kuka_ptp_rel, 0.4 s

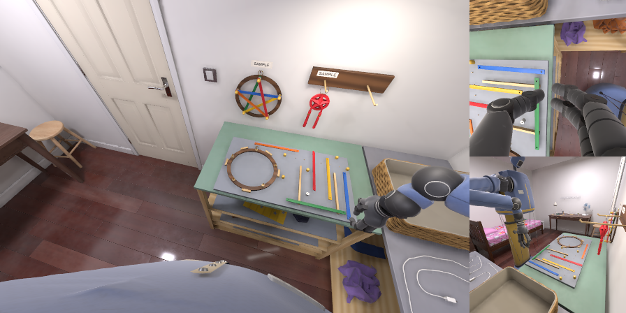R joints 59 73 -83 132 -74 -34 -34, 523 -410 146, 23 -6 -97, -97 3 -23, 11, tips 0 -17 177, 15 16 178, -15 16 178. Torso joints 877. Base. Camera 128 11 887, 60 17 -78, 27 -96 -1

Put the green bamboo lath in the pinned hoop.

PTP_REL {A1 4.44, A2 -1.77, A3 -4.81, A4 -0.30, A5 0.10, A6 -0.25, A7 0.99}
SET_torso({t1 1.0})
